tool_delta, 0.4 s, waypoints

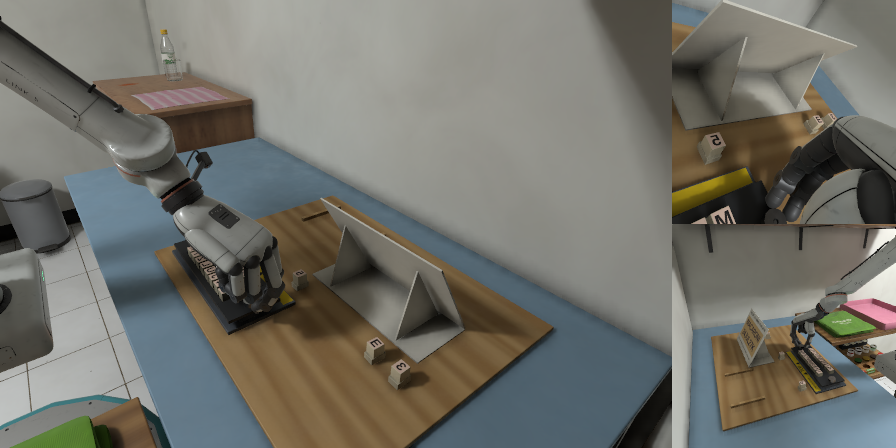R -147 454 545, 1 100 1, 95 0 -32, 22, tips 22 44 176, 34 88 178, 8 86 178, -14 57 94, -30 56 84. Base. Camera 511, 0 49 87, 100 0 0

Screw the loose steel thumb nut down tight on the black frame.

R501500501500500541497t500501499i499498500m501497499r500500500l500500500
